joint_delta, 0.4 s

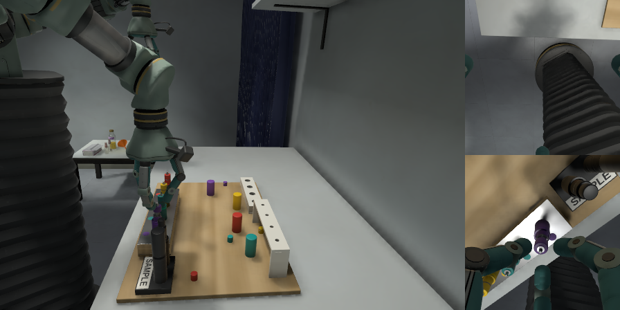R joints 20 103 -51 119 104 -67 -126, 269 -521 125, 0 0 -100, -97 24 0, 27, tips 0 -21 147, 18 11 147, -19 11 147. L joints 106 10 -85 92 -114 119 -46, 452 -25 361, 0 0 -100, 0 -100 0, 142, tips 0 82 147, 71 -41 147, -71 -41 147. Torso joints 480. Base. Camera 76 -1011 400, 58 74 -33, 79 -61 4

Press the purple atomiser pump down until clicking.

R492481489489473514503499t500500500i500500500m500501500 L500500500500500500500500 B500500500
